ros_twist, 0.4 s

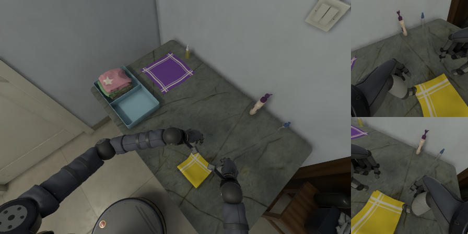R 689 -48 95, -10 34 -94, 99 7 -8, 20, tips 15 22 124, 15 71 126, 7 43 74, -10 40 66, -21 39 59. L 682 80 95, -5 -34 -94, -100 -7 7, 20, tips 15 -23 124, 15 -71 125, 7 -43 74, -10 -40 66, -22 -39 60. Base. Camera 469 -21 876, 27 35 -90, 76 -65 -2

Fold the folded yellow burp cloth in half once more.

right_twist: {linear: {x: -0.001, y: -0.002, z: 0.003}, angular: {x: 0.00, y: -0.01, z: 0.00}}
right_gripper: {position: 0.020}
right_thumb: {thumb_x: 0.000, thumb_y: 0.000, thumb_z: 0.000}
right_index: {index_x: 0.000, index_y: 0.000, index_z: 0.000}
right_middle: {middle_x: 0.000, middle_y: 0.000, middle_z: 0.000}
right_ring: {ring_x: 0.000, ring_y: 0.000, ring_z: 0.000}
right_little: {little_x: 0.000, little_y: 0.000, little_z: 0.000}
left_twist: {linear: {x: -0.001, y: 0.001, z: 0.003}, angular: {x: 0.00, y: -0.01, z: 0.00}}
left_gripper: {position: 0.020}
left_thumb: {thumb_x: 0.000, thumb_y: 0.000, thumb_z: 0.000}
left_index: {index_x: 0.000, index_y: 0.000, index_z: 0.000}
left_middle: {middle_x: 0.000, middle_y: 0.000, middle_z: 0.000}
left_ring: {ring_x: 0.000, ring_y: 0.000, ring_z: 0.000}
left_little: {little_x: 0.000, little_y: 0.000, little_z: 0.000}
cmd_vel: {linear: {x: 0.000, y: 0.000}, angular: {z: 0.000}}
